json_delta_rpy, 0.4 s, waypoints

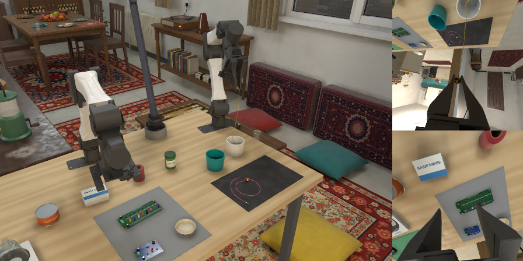R 398 -293 117, -2 2 -100, 3 100 2, 75. L 282 236 285, 74 -20 -65, 27 96 2, 13. Camera 1204 -446 731, -77 42 -49, 48 88 0

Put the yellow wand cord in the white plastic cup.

{"left": {"position": {"x": 11.0, "y": -1.2, "z": -145.2}, "rotation": {"roll": 6.5, "pitch": 24.1, "yaw": 2.0}, "grip": 0.12}}
